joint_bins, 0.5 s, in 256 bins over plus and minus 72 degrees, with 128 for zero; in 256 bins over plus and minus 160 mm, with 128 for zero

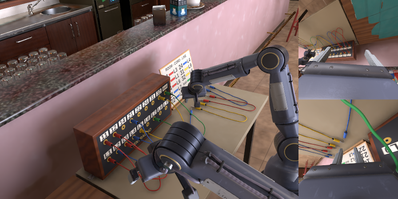R joints -18 23 -19 94 -52 49 77, 557 -335 104, 39 -43 -81, 75 66 1, 34. L joints -21 -28 -17 91 -10 84 -32, 312 331 326, 53 -28 -80, 47 88 0, 110. Torso joints 322. Base. Camera 3 719 832, 53 -68 -51, -81 -57 -8

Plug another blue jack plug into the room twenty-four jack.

131 137 124 131 124 118 139 80 128 128 128 128 128 128 128 255 128 128 128 128
